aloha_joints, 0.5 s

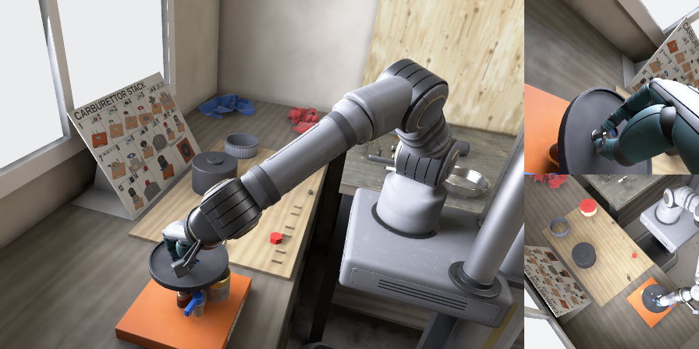R joints -68 44 -20 78 -31 62 95, 441 344 967, 1 -10 -99, 89 -46 6, 2, tips 11 29 104, 13 49 105, 6 38 53. Torso joints 586. Base. Camera 209 779 1430, 21 -84 -49, -95 -29 9
[-1.188, 0.769, -0.340, 1.357, -0.542, 1.074, 1.660, 0.02, 0.011, 0.029, 0.104, 0.013, 0.049, 0.105, 0.006, 0.038, 0.053, 0.586, 0.000, 0.000, 0.000]

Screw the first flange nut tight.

[-1.183, 0.800, -0.343, 1.304, -0.512, 1.134, 1.694, 0.00, 0.019, 0.045, 0.097, 0.016, 0.035, 0.099, 0.006, 0.038, 0.053, 0.586, 0.000, 0.000, 0.000]
